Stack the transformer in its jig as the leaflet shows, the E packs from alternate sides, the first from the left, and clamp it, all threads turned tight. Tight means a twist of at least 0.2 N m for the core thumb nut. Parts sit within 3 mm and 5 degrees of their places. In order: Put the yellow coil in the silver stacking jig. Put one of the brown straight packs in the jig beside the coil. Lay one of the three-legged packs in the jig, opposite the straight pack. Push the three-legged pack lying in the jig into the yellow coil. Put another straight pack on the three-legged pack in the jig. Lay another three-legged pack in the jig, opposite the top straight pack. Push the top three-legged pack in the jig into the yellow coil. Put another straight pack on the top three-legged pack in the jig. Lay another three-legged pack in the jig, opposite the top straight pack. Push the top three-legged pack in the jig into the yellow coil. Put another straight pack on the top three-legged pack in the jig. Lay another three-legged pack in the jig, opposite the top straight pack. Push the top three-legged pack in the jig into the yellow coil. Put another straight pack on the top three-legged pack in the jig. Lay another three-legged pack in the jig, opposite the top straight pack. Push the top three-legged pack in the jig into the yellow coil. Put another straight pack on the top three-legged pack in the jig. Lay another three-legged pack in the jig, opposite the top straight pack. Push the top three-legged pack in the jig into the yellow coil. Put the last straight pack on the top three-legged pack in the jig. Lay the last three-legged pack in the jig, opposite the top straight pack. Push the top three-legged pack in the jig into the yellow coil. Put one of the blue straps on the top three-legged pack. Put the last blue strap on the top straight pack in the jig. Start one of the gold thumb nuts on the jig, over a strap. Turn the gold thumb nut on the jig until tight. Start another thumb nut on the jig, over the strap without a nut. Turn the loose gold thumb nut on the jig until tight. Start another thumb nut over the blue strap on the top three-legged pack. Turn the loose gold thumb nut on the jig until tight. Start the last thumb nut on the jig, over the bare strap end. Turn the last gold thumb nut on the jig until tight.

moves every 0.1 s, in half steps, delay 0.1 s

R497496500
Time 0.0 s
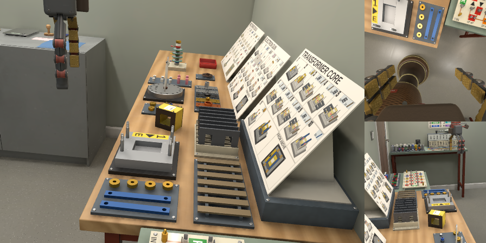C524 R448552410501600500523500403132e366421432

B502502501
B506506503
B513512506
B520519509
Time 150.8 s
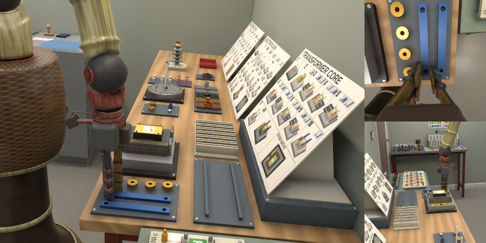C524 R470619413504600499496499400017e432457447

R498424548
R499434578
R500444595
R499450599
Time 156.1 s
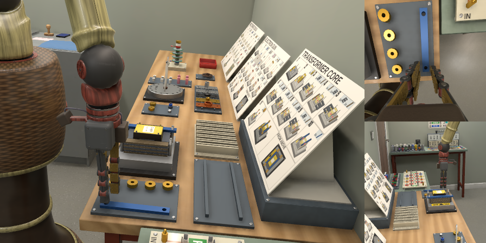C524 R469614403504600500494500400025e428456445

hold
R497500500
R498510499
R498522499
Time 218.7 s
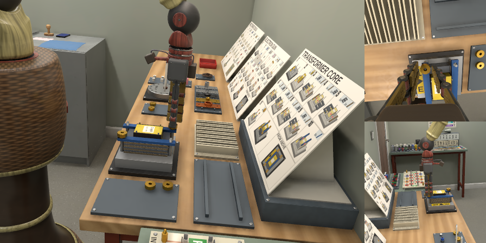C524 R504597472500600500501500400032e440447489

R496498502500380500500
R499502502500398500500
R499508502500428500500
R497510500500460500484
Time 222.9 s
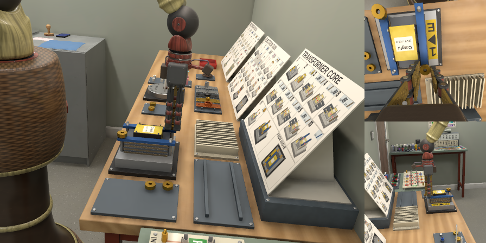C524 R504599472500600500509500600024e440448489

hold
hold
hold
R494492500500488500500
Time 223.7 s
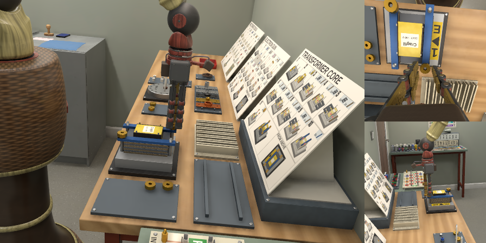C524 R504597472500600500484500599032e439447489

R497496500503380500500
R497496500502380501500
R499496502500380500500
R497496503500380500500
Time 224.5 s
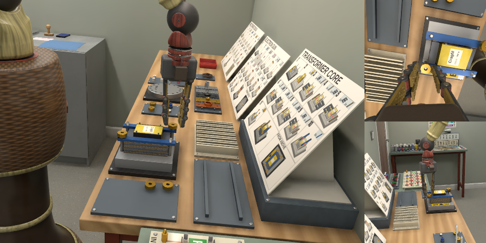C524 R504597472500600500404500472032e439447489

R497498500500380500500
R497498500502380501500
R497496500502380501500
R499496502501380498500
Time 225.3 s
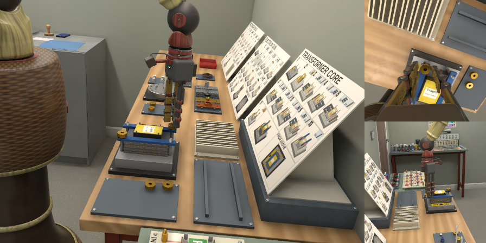C524 R504597472500600500543500410032e439447489

R497508500500428500500
R499508502500460500484
R499502502
hold
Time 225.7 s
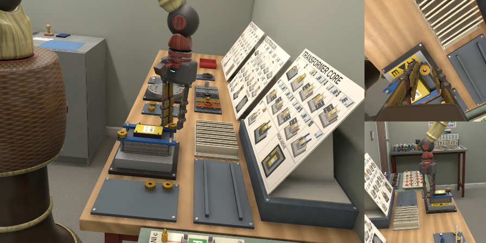C524 R504599472500600500584500446032e440448489

R496496502
hold
hold
hold
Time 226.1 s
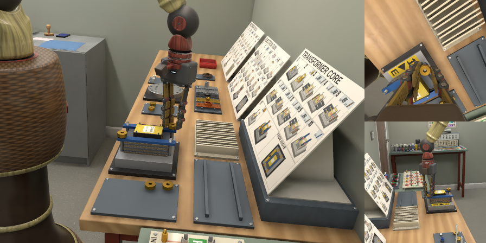C524 R504599472500600500585500447025e440448489

hold
R497496500500524500500
R497496500500570500500
R497496500498604499500
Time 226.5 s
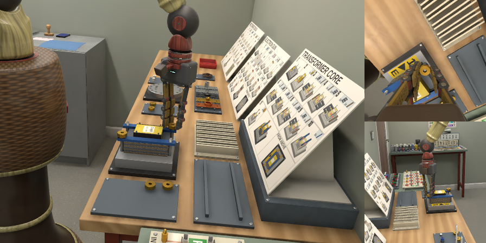C524 R504599472500600500582500442024e440448489

R497496500498616499500
R499496502498618499500
R497496503500618500500
R497496503500618500500
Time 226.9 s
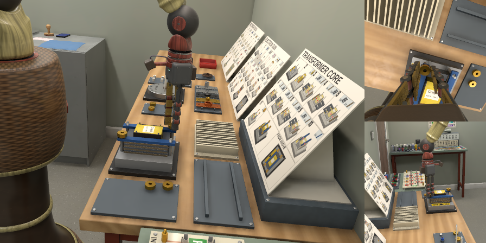C524 R504599471500600500517500401024e440448489

R497496503498618499500
R497496503498618499500
R499496504498618499500
R500496503500618500500
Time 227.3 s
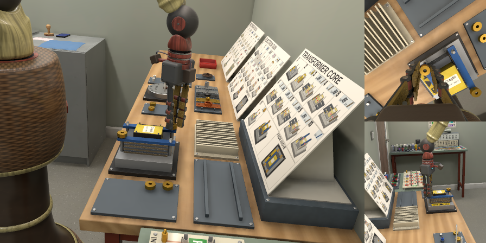C524 R504599471500600500437500422024e440448489

R500496503500618500500
R500496503498618499500
R500496503498620499500
R500496503498620499500
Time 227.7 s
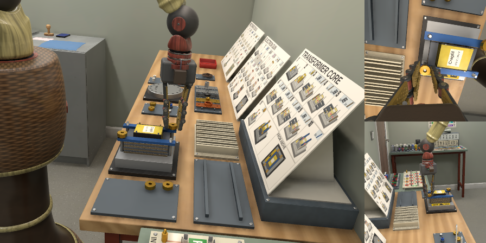C524 R504599471500600500400500496024e440448489

R502496501500618497500
R502496501498618499500
R502496501498618499500
R502496501498618499500
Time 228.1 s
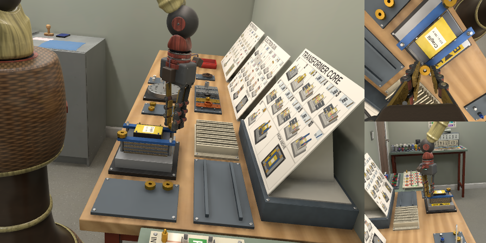C524 R504599472499600500431500573024e440449489

R502496501500618497500
R500496500498594499510
R500496500498548499507
hold
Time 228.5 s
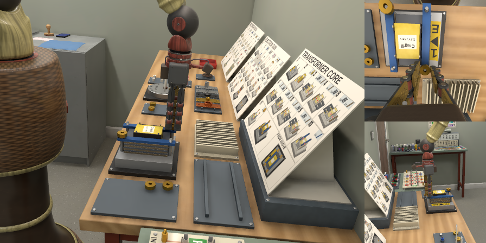C524 R504599472499600500503500600024e440449489

hold
hold
hold
R496492502500488500500
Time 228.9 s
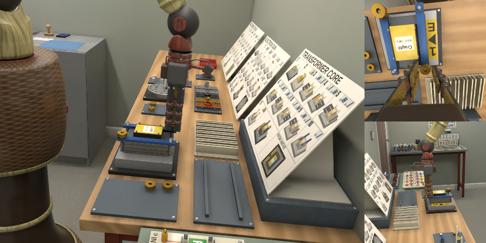C524 R504599472500600500509500600031e440449489

R499484502500466500500
R499480502501436498500
R497486500501406498500
R496494499500388500500
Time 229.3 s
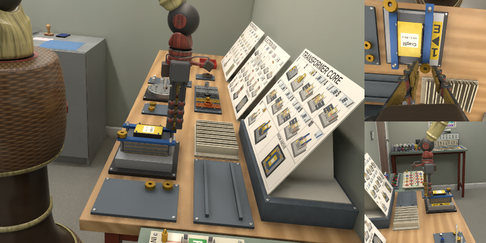C524 R504597472500600500485500599031e439447489

R497498500500384500500
R497498500502382501500
R497496500502382501500
R498496499500382500500
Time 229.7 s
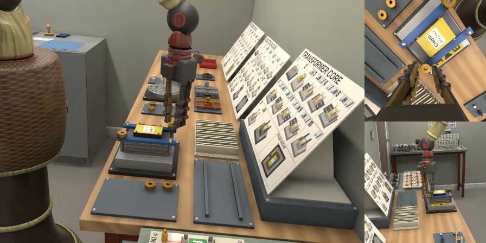C524 R504597472500600500417500556031e439447489

R498496499501382498500
R497496500500382500500
R499496502500382500500
R500496503502382501500
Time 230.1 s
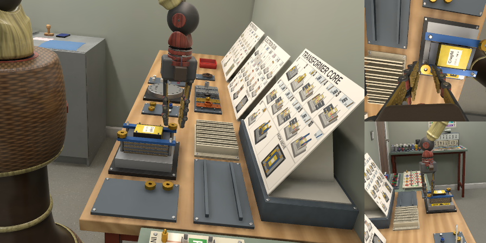C524 R504597471500600500403500475031e439447489

R502496501502382501500
R500498500501382498500
R499500502501382498500
R497502503500398500500
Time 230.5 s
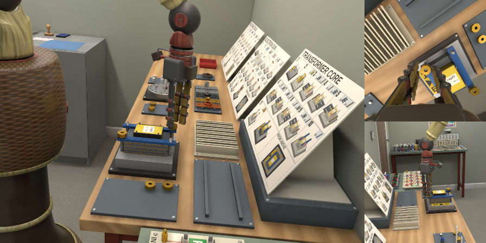C524 R505597471500600500455500411031e439448489

R499506504500428500500
R497508503500460500500
hold
R497498500
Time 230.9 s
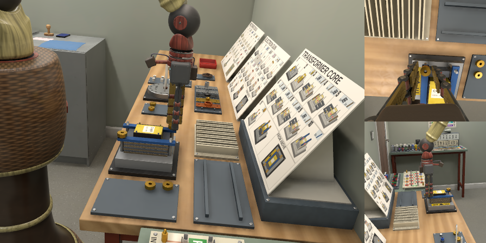C524 R505599472500600500508500400031e440449489

hold
R497496500500500500500
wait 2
R497498503500500500484
hold
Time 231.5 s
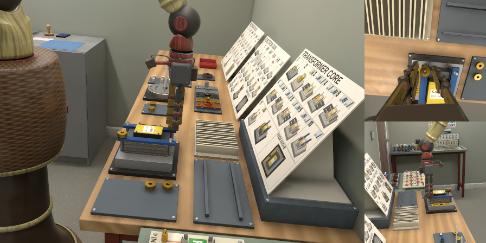C524 R505599472500600500510500400031e440449489

hold
R497496500
hold
hold
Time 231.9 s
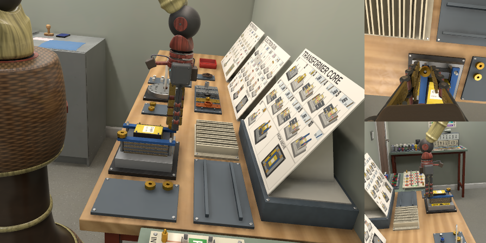C524 R505599472500600500510500400025e440449489

hold
hold
R497496500500522500500
R497494500500560500500
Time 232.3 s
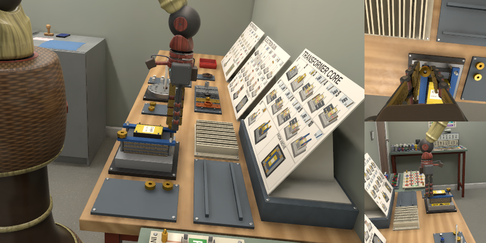C524 R505599472500600500509500400025e440449489

R496494499498590499500
R496494499498600499500
R497494500500602500500
R496494502500602500500
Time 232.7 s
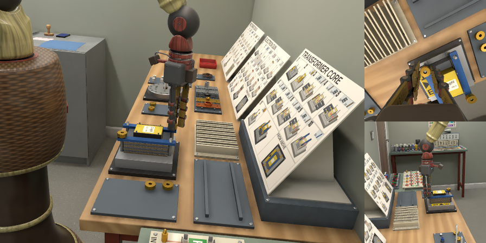C524 R505599471500600500449500414025e440449489

R496494502500602500500
R496494502500600500500
R497494503500580500500
R497494503500542500500
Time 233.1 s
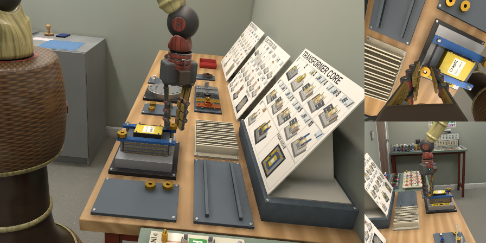C524 R504599471500600500405500468025e440449489

hold
hold
R499494502500548500500
R497496503498588499500
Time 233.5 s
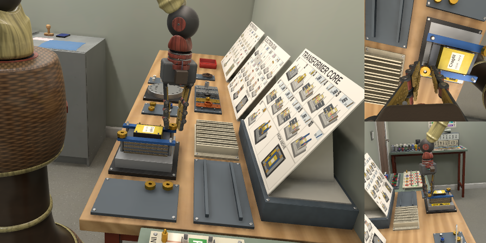C524 R504599471500600500402500481025e440449489

R499496502498572499500
hold
R500496494501506498500
hold
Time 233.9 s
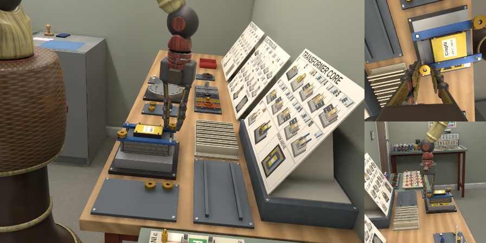C524 R504599472500600500402499521024e440449489

hold
R498496496497548500500
R498496496497590500500
R495496496497572500500
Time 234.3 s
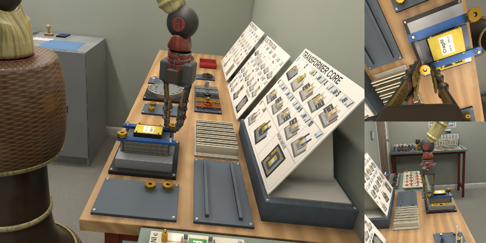C524 R504599472500600501409499542024e440449489

R495496496497530500500
hold
hold
R494496498497548500500
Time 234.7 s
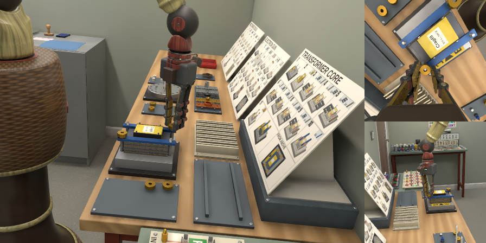C524 R504599472500600501421500561024e440449489

R494496498497590500500
R494496498497572500500
R494496498499530502500
hold
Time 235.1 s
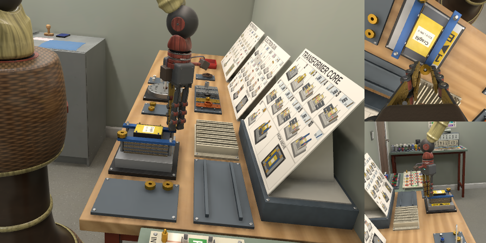C524 R504599472500600500453500588024e439448489

R494496498500502500500
hold
hold
R493496499499548502500
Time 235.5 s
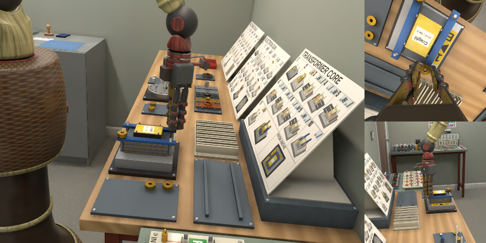C524 R504599472501600500454500589024e439448489

R493496502499590502500
R493496502499572502500
R493496502499530502500
hold
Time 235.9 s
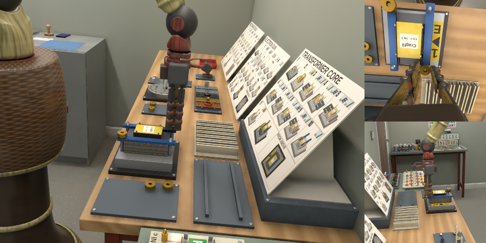C524 R503599472500600500494500600024e439448489

hold
R496496499500500500510
R496496499500500500508
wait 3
R499496502
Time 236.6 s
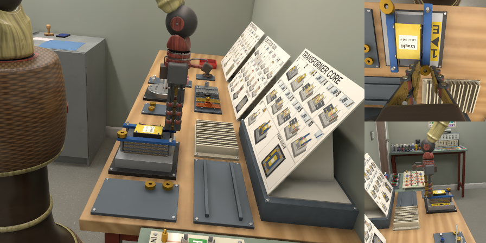C524 R503599472500600500496500600027e439448489

R499494502500496500500
R499488502500476500500
R497480500500450500500
R498484499500420500500
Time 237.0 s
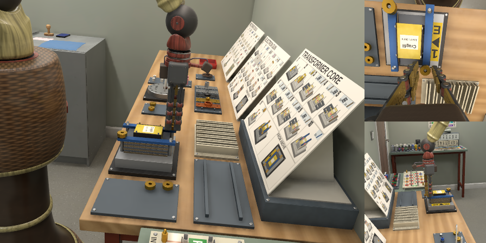C524 R503598472500600500489500599032e439448489

R498492499500398500500
R498496499502386501500
R501496498502382501500
R501496498501382498500
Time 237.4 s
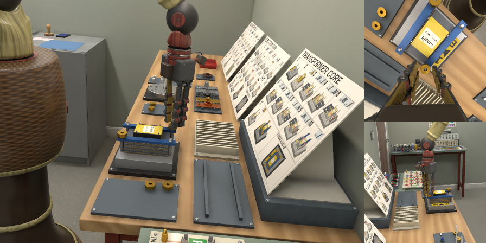C524 R503597471500600500429500571032e438447489

R500498500501382498500
R499498502500382500500
R499500502500388500500
R499506502500414500500
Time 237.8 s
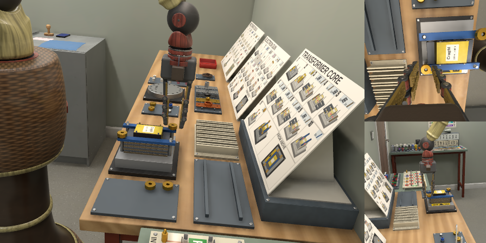C524 R504597471500600500400500494032e439447489

R499510502502446501500
R499506502500474500500
hold
hold
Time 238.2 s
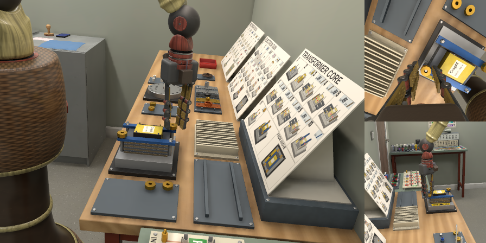C524 R505599471500600500413500451032e440449489

hold
R497496500500500500484
R497498500
hold
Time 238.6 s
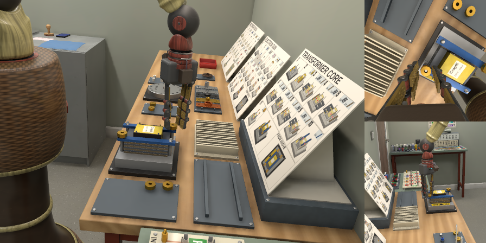C524 R504599471500600500413500451032e440449489

hold
hold
hold
hold
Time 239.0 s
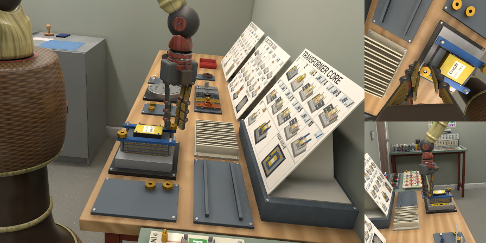C524 R504599471500600500413500451026e440449489

hold
R499494502500508500500
R499496502500548500500
R497496500500586500500
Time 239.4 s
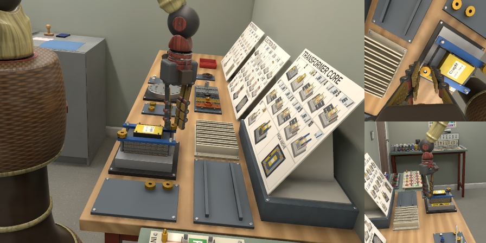C524 R504599471500600500412499452026e440449489

R498496499500570497500
hold
R501496496498508499500
hold
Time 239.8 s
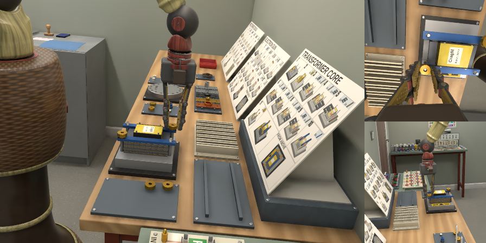C524 R504599472500600501400500491024e440449489

hold
R500496494498550499500
R498496496498590499500
R497496497498574499500
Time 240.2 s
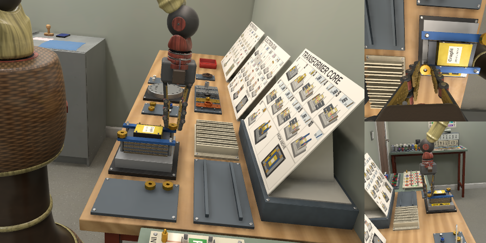C524 R504599471500600500400500503024e440449489

hold
hold
hold
R498494496498502499510
R498494496498502499507
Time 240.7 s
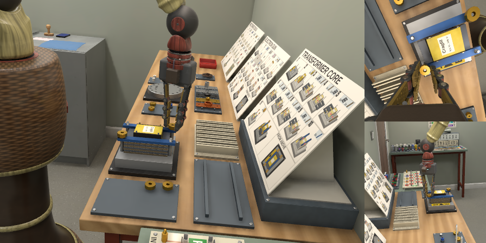C524 R504599472500600501406500534024e439449489

hold
hold
hold
hold
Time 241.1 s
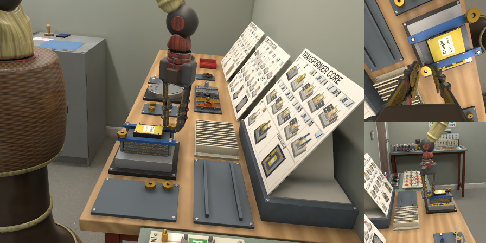C524 R504599471500600500406500535031e439448489

R497492503500488500500
R500484503500466500500
R500482500500436500500
R500488500500404500500
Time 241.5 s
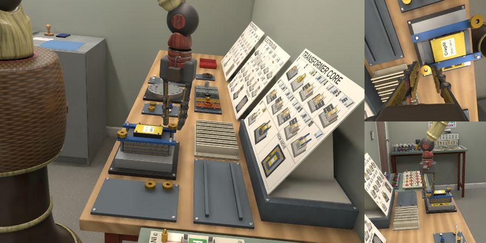C524 R504597471500600500402500519031e439448489

R499496502500386500500
R500500503500380500500
R500504503500396500500
R500508503500428500500
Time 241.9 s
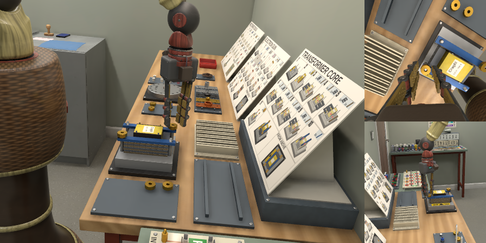C524 R504597471500600500418500443031e439448489

R499508502500460500500
R497502500500484500500
hold
R496496502
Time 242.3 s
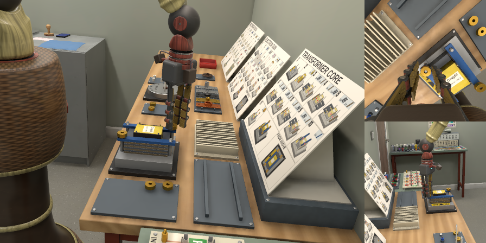C524 R505599471500600500435500424031e440449489

R496496502500500500500
hold
hold
R499498502500500500484
hold
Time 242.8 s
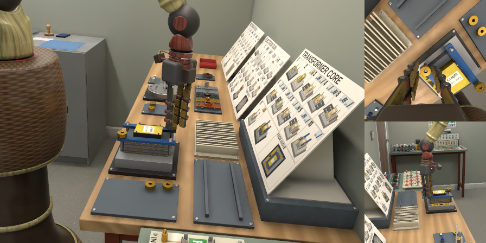C524 R505599471500600500435500424031e440449489

R497496500
hold
hold
hold
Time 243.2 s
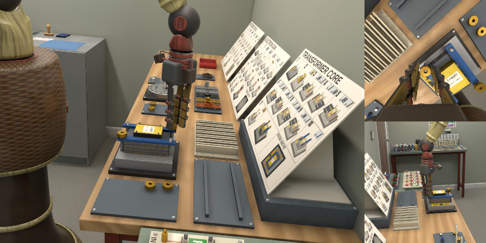C524 R504599471500600500435500424025e440449489

hold
hold
R499496502500526500500
R497496500500572500500
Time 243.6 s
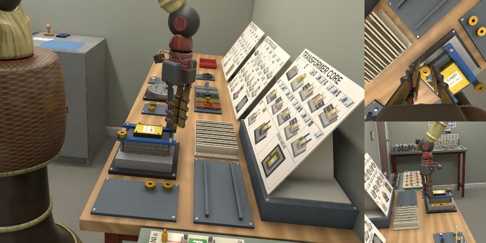C524 R505599471500600500434500425024e440449489

R496496502500584500500
R496496505500552497500
hold
hold
